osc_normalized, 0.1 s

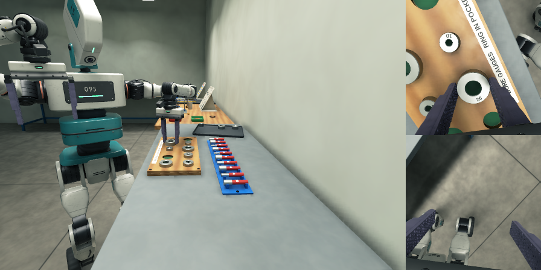R 420 -160 226, 0 0 -100, 0 -100 0, 128. L 326 309 41, 0 0 -100, -77 -64 0, 55. Base. Camera 1215 -134 367, -78 56 -29, 58 81 2

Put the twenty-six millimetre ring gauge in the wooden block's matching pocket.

[0.000, 0.000, 0.000, 0.000, 0.000, 0.000, -1.00, 0.001, -0.001, -0.014, 0.000, 0.000, 0.000, 0.30, 0.000, 0.000, 0.000]
